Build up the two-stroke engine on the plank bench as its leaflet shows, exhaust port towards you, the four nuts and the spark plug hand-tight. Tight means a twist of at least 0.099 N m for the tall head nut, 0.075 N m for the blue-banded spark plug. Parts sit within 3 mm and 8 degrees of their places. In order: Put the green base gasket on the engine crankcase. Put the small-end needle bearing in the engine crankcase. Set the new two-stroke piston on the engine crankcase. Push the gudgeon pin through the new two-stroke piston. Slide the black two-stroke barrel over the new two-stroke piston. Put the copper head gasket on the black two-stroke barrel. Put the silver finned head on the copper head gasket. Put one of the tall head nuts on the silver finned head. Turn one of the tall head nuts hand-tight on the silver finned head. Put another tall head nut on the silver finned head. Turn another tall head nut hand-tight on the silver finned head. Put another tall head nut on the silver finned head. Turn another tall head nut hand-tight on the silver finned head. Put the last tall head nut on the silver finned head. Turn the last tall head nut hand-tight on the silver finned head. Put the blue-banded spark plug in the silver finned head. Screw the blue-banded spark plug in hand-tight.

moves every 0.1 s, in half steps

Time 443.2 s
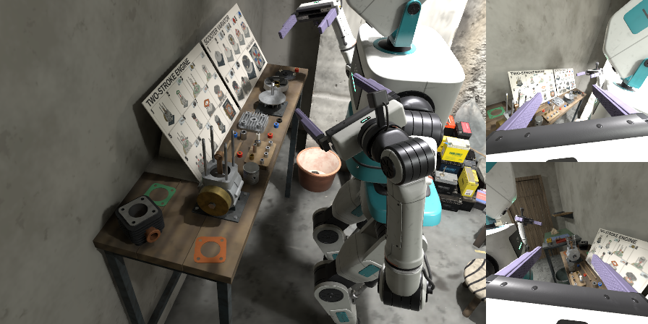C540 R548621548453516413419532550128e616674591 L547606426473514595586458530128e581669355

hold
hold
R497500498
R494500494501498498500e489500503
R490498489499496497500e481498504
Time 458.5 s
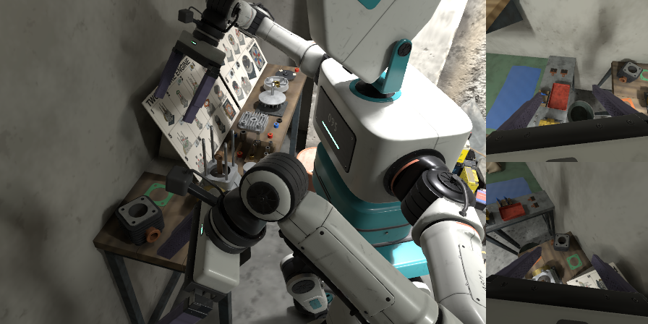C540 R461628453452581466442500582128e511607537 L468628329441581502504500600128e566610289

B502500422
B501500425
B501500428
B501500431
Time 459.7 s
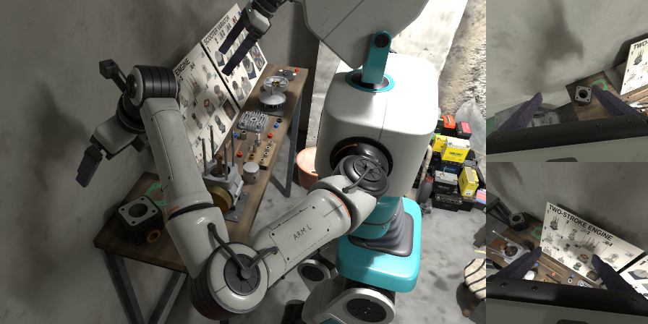C540 R490628512441581494491500600128e578607560 L435628401450581531553500585128e497610320

L499500497 B501500483
R497500498 L499500497 B500500489
R499500497
hold
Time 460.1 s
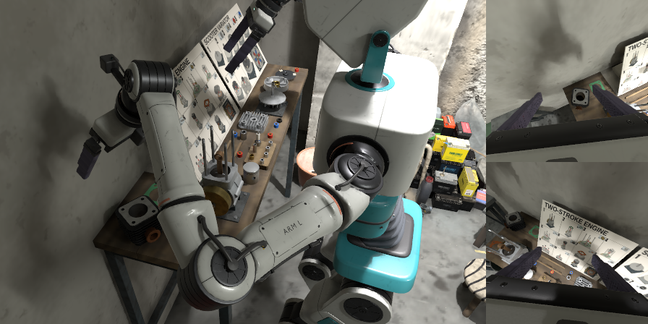C540 R492628514441581496493500600128e583607560 L434628405451581533556500583128e493611323

hold
R500500500500498500500
R500500500
R500500500500500500500
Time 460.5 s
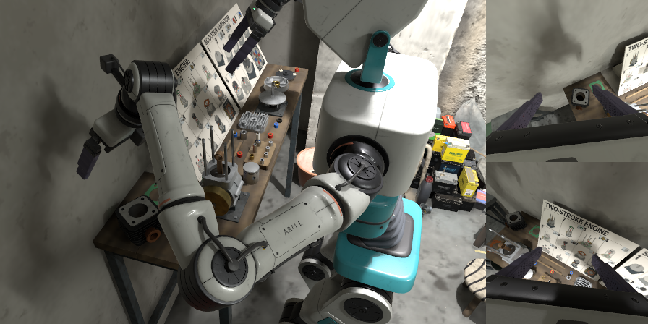C540 R492628514441581496493500600128e583607561 L434628405451581533555500583128e494611323

hold
hold
L502510508503494495466
L503526518505484489500
L502548534508470479500
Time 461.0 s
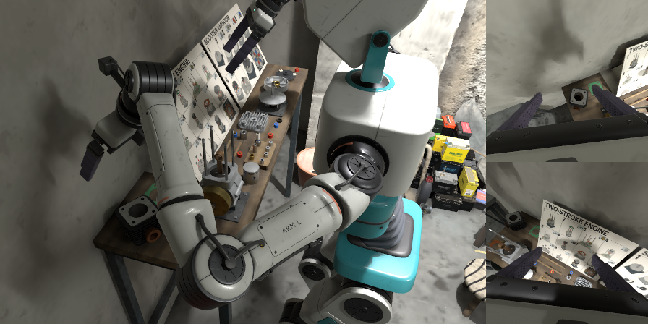C540 R492628514441581496493500600128e582607561 L434630406452582532551496586122e492611324

L503568552512456470500
L506584565513446464500
L509594572514438462500
L508598574512432462500
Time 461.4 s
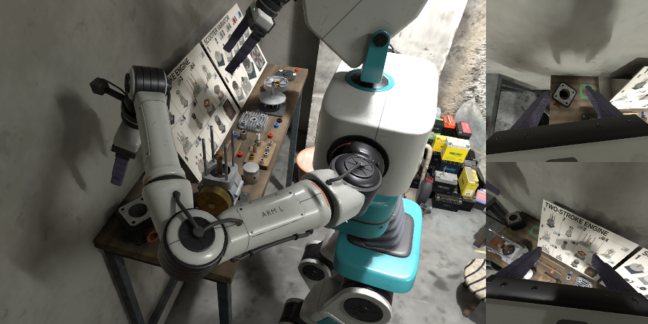C540 R492628514441581496493500600128e582607561 L436648420464590523510479597094e483612337

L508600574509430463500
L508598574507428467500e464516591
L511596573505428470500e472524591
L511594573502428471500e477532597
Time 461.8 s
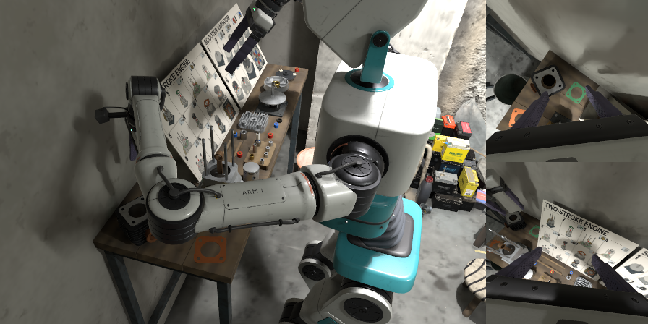C540 R492628514441581496493500600128e582607560 L438670436480597512452480585094e475617358

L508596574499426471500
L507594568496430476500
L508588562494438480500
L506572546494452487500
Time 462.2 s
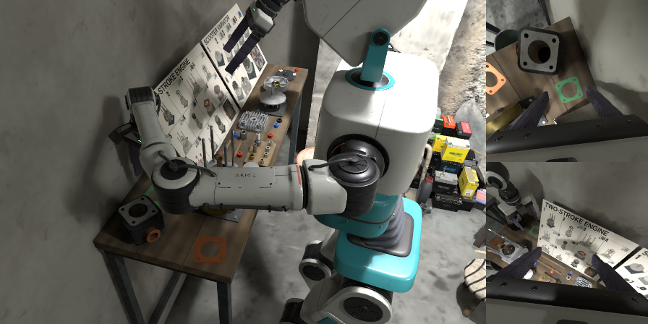C540 R492628514441581496493500600128e583607561 L440691451496600502413496549094e473625381

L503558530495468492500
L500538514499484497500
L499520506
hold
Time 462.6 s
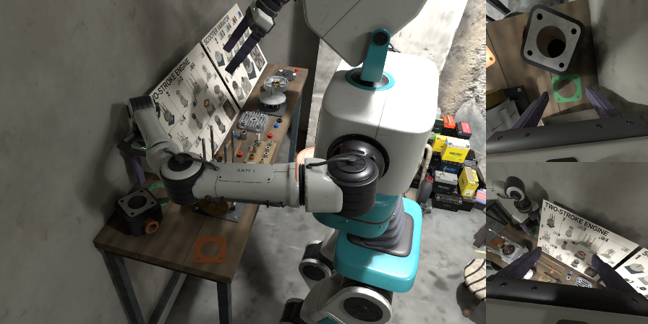C540 R492628514441581496493500600128e583606561 L440700455500600500406500535094e475629389

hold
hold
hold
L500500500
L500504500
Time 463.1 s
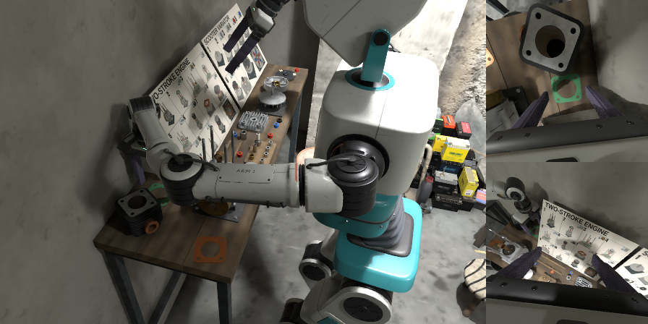C540 R492628514441581496493500600128e583607561 L440700455500600500407500536094e475630389

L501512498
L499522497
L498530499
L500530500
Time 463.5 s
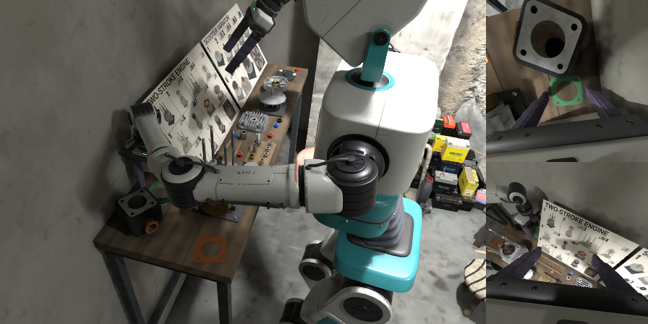C540 R492628514441581496493500600128e583607561 L440705455500600500407500536094e475632389

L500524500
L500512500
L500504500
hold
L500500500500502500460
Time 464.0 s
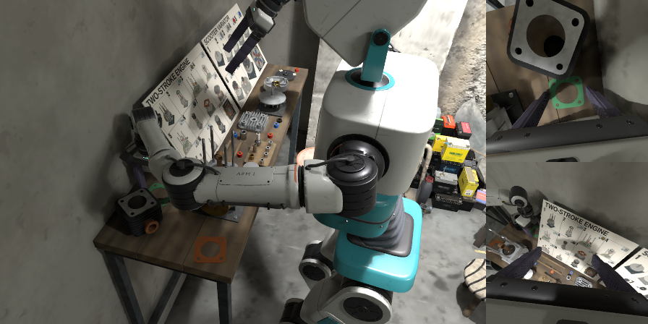C540 R492628514441581496493500600128e583607561 L440708455500600500407500536094e475633389

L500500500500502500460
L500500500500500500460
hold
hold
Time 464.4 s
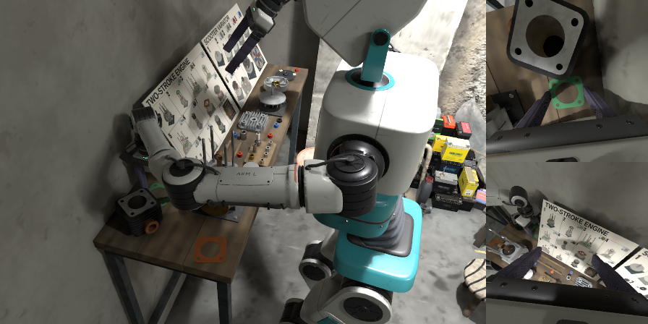C540 R492628514441581496493500600128e583607561 L440708455500600500407500536081e475633389

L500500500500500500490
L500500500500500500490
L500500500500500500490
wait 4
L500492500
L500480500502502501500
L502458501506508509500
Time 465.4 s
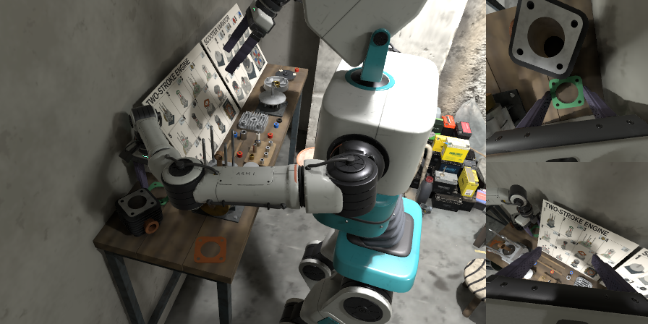C540 R492628514441581496493500600128e583607561 L440706455499600500407499537081e475632388

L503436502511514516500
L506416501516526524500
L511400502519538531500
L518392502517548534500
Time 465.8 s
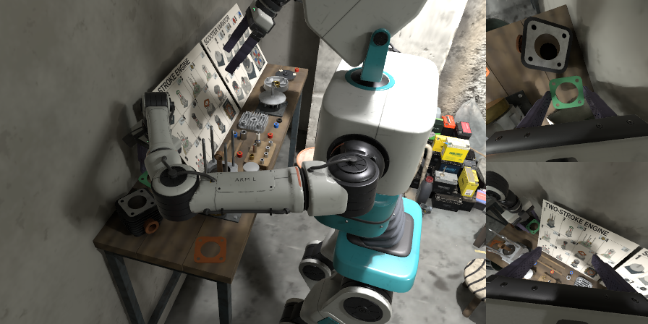C540 R492628514441581496493500600128e583607561 L441688456482597514418477553081e473625374

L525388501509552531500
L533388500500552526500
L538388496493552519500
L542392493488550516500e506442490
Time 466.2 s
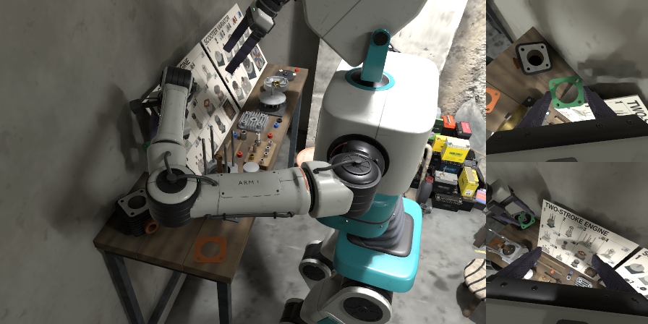C540 R492628514441581496493500600128e583607561 L448663455470592526451462579081e474615364

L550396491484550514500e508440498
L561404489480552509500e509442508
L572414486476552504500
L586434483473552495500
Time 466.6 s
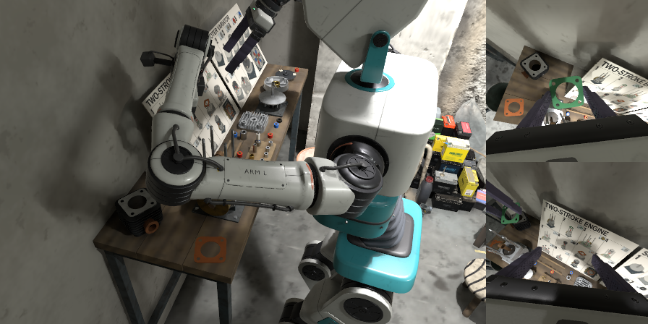C540 R492628514441581496493500600128e582607560 L461641453473593525489472595081e476602365

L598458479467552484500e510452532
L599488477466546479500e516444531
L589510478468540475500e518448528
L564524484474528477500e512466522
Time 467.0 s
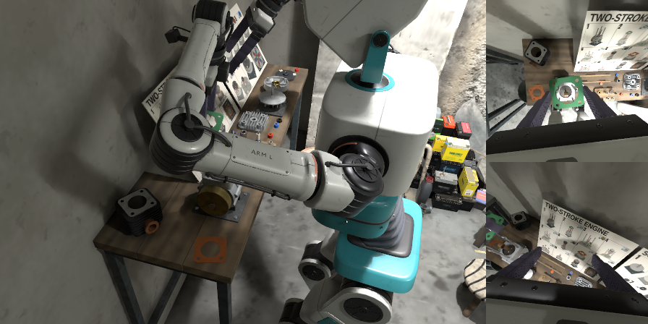C540 R492628514441581496493500600128e582607561 L482637448491599508522494597081e479591371

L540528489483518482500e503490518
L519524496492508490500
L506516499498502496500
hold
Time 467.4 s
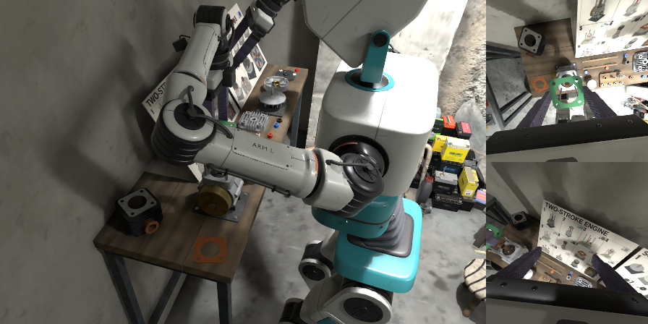C540 R492628514441581496493500600128e582607561 L487642446500600500530500595081e479591373

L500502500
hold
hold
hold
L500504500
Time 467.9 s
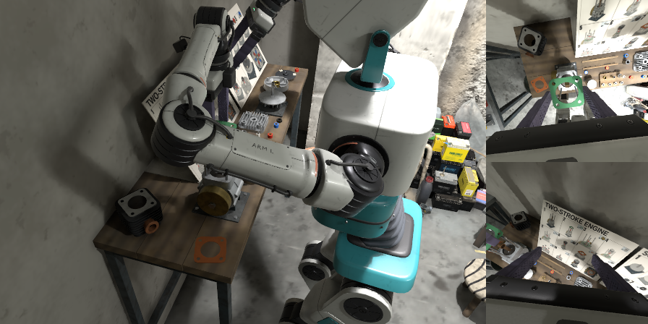C540 R492628514441581496493500600128e583607561 L487642446500600500530500595081e479591373

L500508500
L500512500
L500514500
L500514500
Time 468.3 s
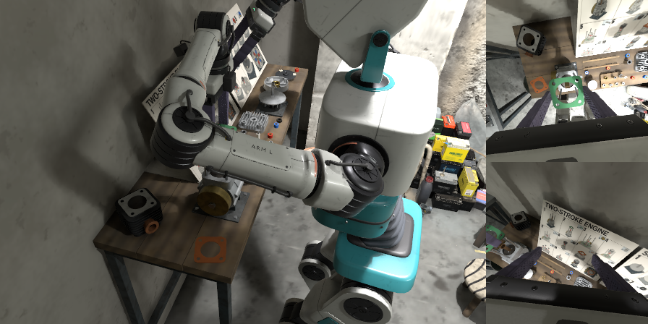C540 R492628514441581496493500600128e583607561 L487645446500600500530500596081e478592373

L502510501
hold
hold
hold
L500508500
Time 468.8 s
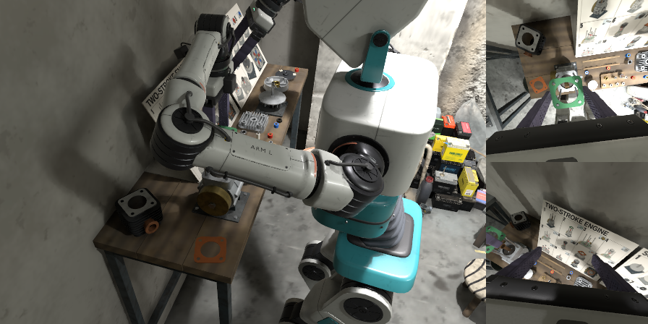C540 R492628514441581496493500600128e583607561 L488646446500600500530500596081e478592373

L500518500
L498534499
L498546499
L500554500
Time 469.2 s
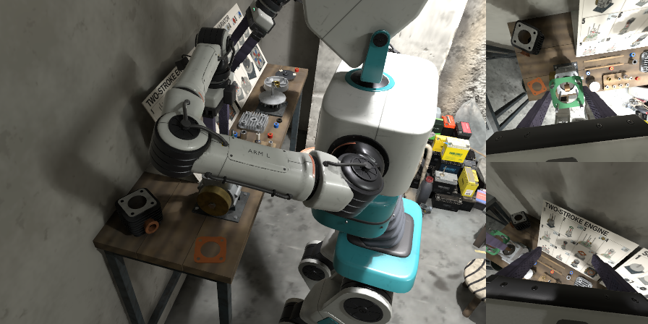C540 R492628514441581496493500600128e583607561 L487654446500600500530500596081e477596372

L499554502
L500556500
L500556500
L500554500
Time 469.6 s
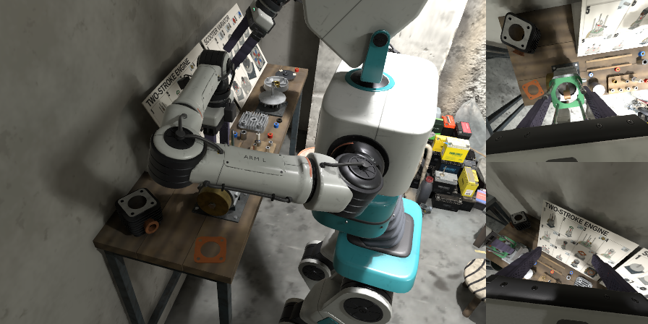C540 R492628514441581496493500600128e583607561 L487667446500600500530500595081e475602372

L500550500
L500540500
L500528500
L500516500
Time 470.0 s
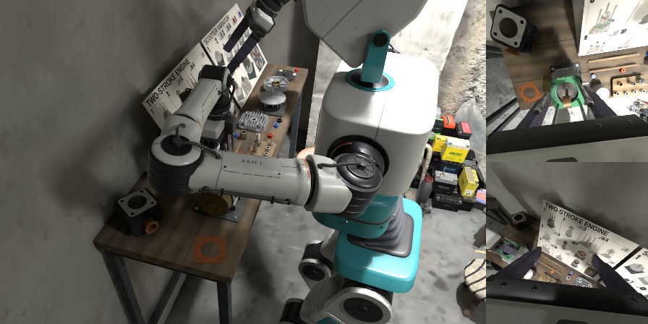C540 R492628514441581496493500600128e583607561 L487675446500600500530500596081e474606372

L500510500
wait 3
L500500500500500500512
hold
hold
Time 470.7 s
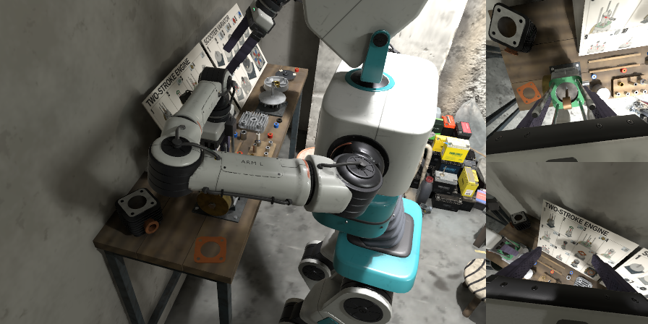C540 R492628514441581496493500600128e583607561 L487676446500600500530500596081e474607372

hold
hold
hold
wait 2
R502510497502496497460 L500488500
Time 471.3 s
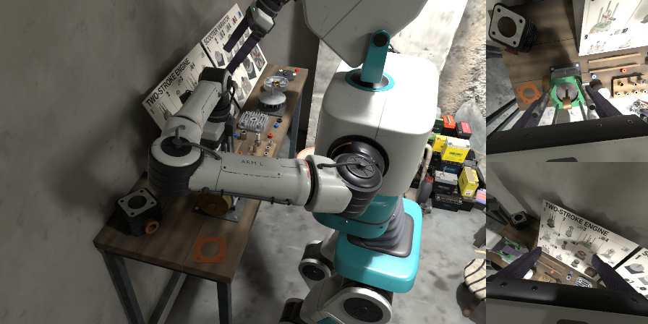C540 R492628514441581496492500600128e583607561 L487675446500600500530500596093e474607372

R508524491504492493460 L500470500
R516548482508488486460 L500446500
R521568473513482480500 L500422500
R527588465517474473500 L500402500e515448502
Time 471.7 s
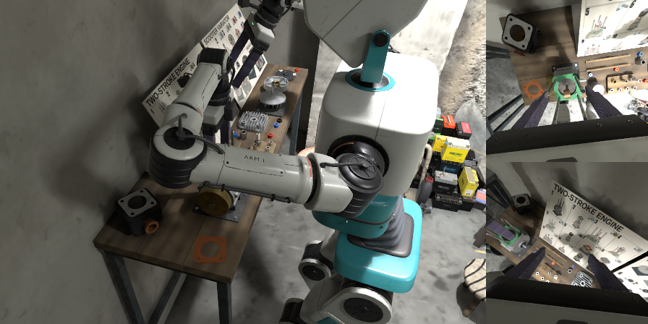C540 R495640509452588496480494598098e579608560 L487661446500600500530500596093e475601372

R532600461517468468460 L498394499
R535604458516466467460 L489400491503502507500
R535604458513466468460 L474416481507504516500
R534604457511466467477e448520482 L451442462512506526500
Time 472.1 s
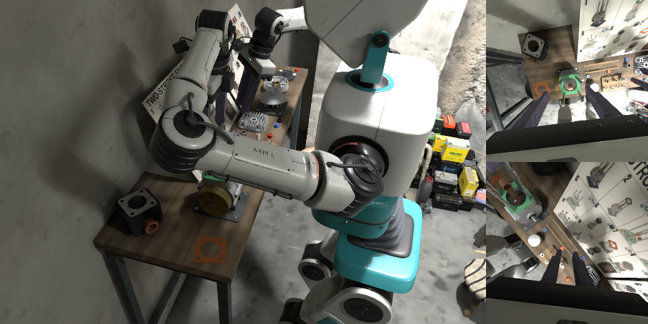C540 R503663500476597497454491588025e569613557 L483641443491600504532499595093e479591369

R534602460510466469500 L428468446515510533500
R529594464508468472500 L411490430517512534500
R525586471503474476500 L404504423515514533500
R518568478502482482500 L405514422511514528500
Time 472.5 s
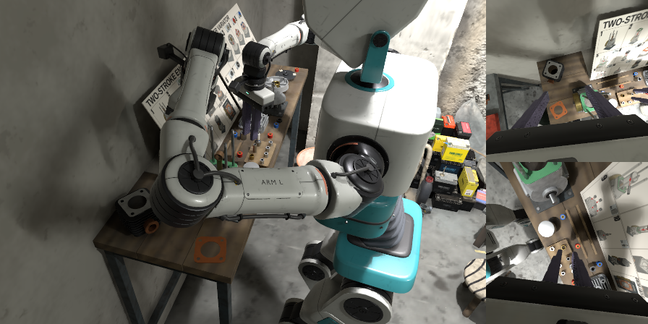C540 R509684493497600499434499575025e559619553 L463639428468593518542496591093e483596346

R511550486502490489500 L408520421507512523500
R506530494500496496500 L412528422504512517500
R500514500 L417538425501512513500e541544427
L426542433499512506500e535530448
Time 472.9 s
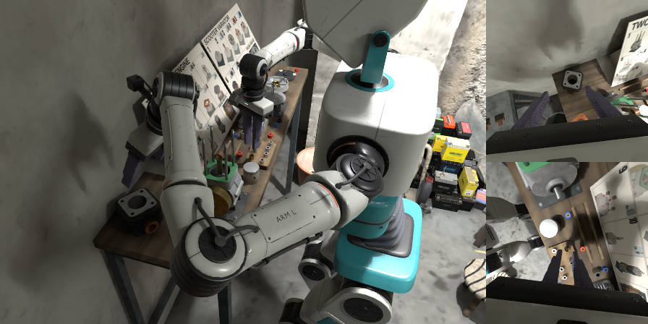C540 R510689492500600500432500573025e556623551 L444646411460588524550499586093e491607327

R500502500 L440542441496510500500
R500500500 L458532457496508495500
L475520475496504495500
L490510489
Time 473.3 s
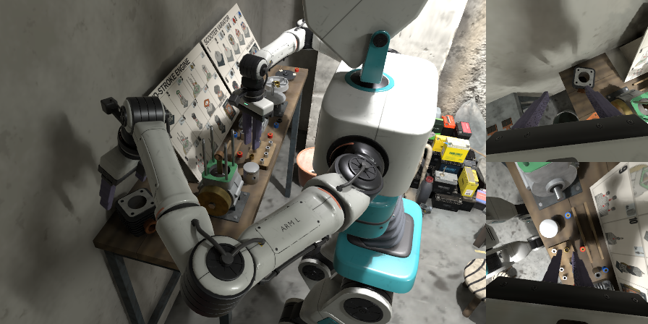C540 R510689492500600500432500573025e556623551 L436652403464590524555500584093e494611322

hold
hold
hold
R500506500
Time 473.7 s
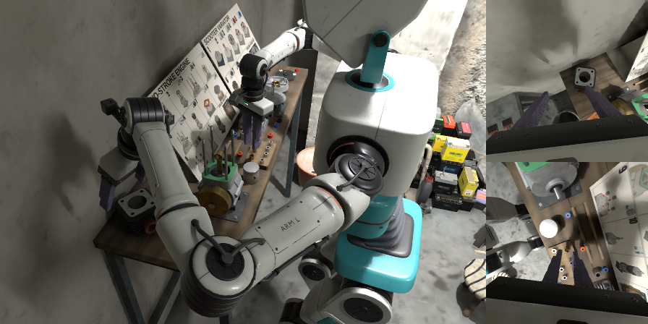C540 R510689492500600500432500573025e556623551 L436653403464590523554500584093e494611322

R500514500
R501526498
R501536498502498501500
R502538501
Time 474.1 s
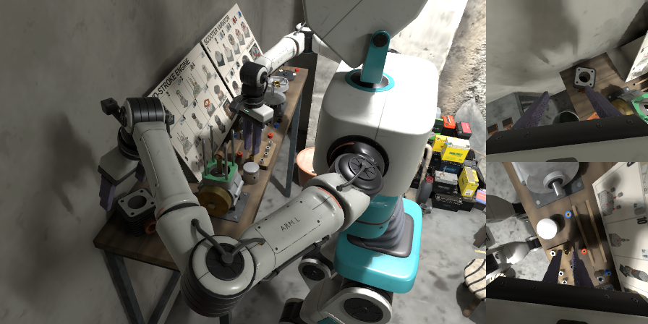C540 R510696491500600500431500573025e556626551 L436653403464590523554500584093e494611322

R502534501500500500500
R500524500
R498514499
R498506499
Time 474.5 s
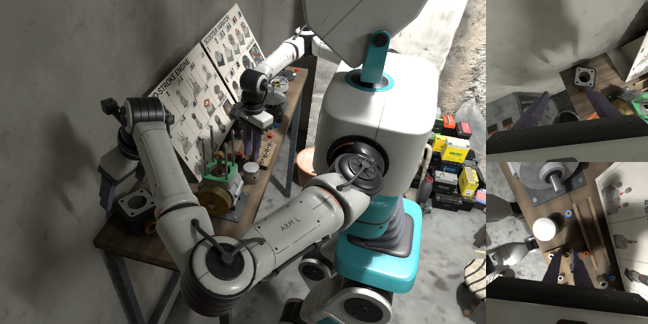C540 R510700492500600500432500573025e556628551 L436653403464590523554500584093e494611322

hold
hold
R502500501500500500475
hold
hold
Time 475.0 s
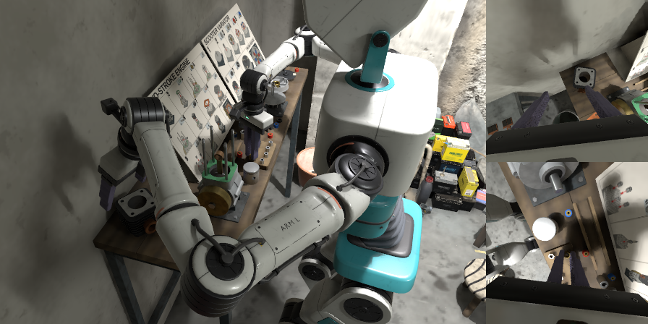C540 R511701492500600500432500573015e556628551 L436653403464590523554500584093e494611322

hold
hold
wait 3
R499492497
R498482496496500502500
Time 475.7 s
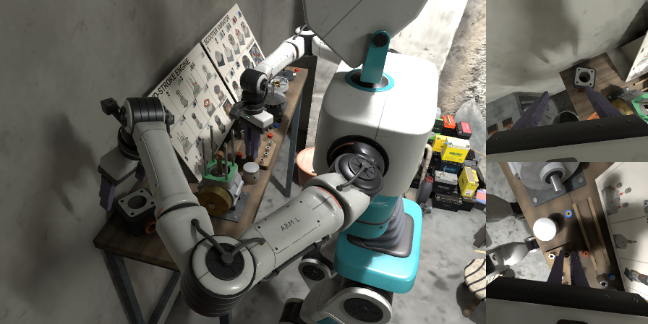C540 R510699491500600500432500573014e556628551 L436653403464590523554500584093e494611322

R493470489487496509500
R489460479474494515500
R482454465458490521500e563502532
R476452455446486530500e584512536
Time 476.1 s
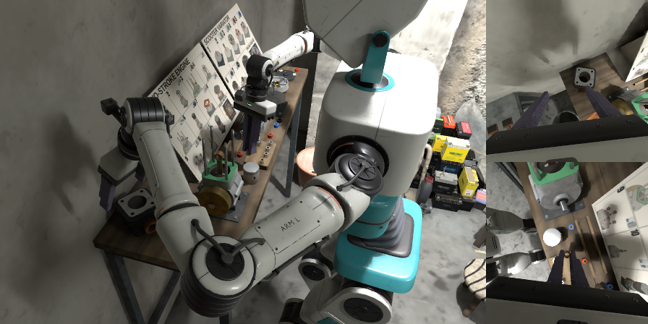C540 R507690485487596476427507568014e565627556 L436653403464590523554500584093e494611322

R472450450439484537500e596522534
R470448446434484541500
R471444444434486546500
R471442449434488549500
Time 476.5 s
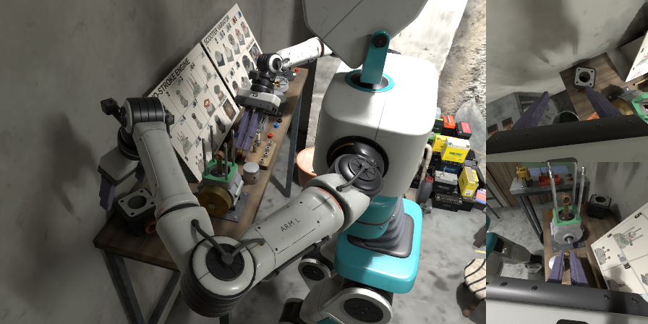C540 R501678473466566433416511554014e584634561 L436653403464590523554500584093e494611322

R471440451434490549500
R471442456437492548500
R472448459445496543500
R474456458452498539500 L500500500
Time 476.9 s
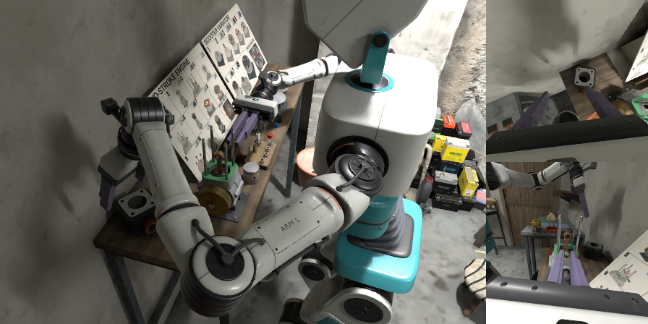C540 R495666464456518412411503545014e592650558 L436653403464590523554500584093e494611322

R475468456464500527500
R477480457479502515500
R481490460490500508500
R483498466
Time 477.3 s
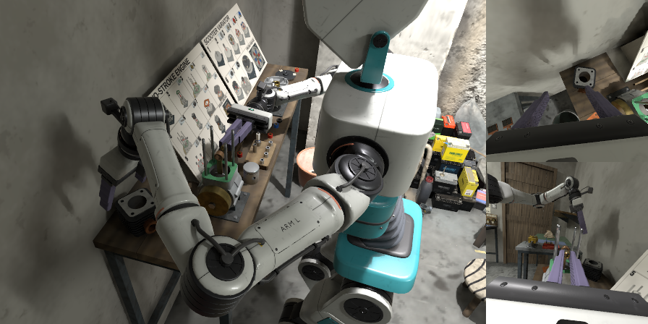C540 R490662455455500411411499545014e588663550 L436653403464590523554500584093e494611322

R489502476
R494502487
R497500493
hold
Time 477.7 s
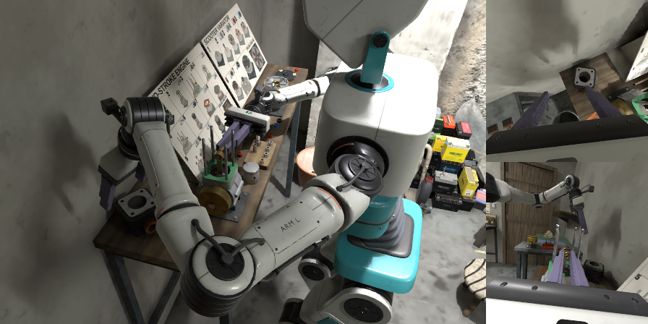C540 R489663452455500411411499545014e585665549 L436653403464590523554500584093e494611322

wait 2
R498500499
R498500496
R498500492
R498500492
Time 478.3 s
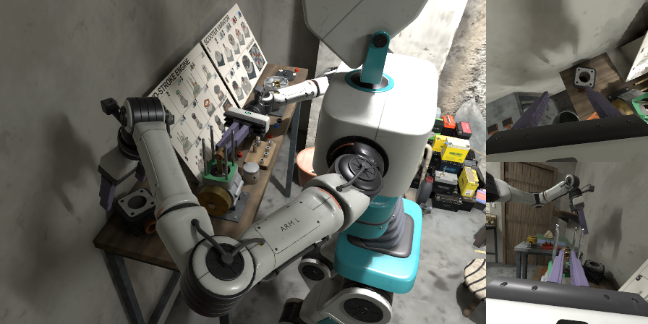C540 R489663451455500411411500545014e584665549 L436653403464590523554500584093e494611322

R498500492
R500500493
R503498495
R504498493500496500500
